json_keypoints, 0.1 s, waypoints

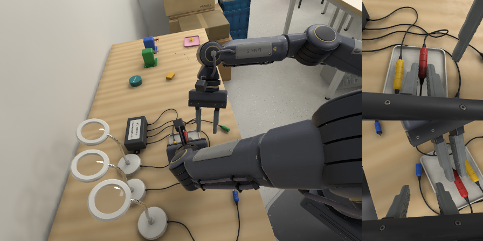R 437 317 76, -33 43 -84, 79 61 0, 40. L 464 383 44, 66 -42 -62, -54 -84 0, 12. Camera 128 578 576, 59 -33 -74, -62 -77 -15
{"right": {"points": [477.1, 265.0, 176.4, 413.5, 298.4, 75.6, 461.4, 335.3, 75.8]}, "left": {"points": [384.4, 433.2, 119.0, 454.9, 369.4, 44.0, 472.3, 396.8, 44.1]}}

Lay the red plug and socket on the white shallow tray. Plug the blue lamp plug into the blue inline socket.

{"right": {"points": [477.2, 265.0, 176.3, 413.6, 298.3, 75.6, 461.5, 335.3, 75.7]}, "left": {"points": [384.3, 433.0, 105.0, 457.8, 374.0, 30.0, 468.9, 391.3, 30.1]}}
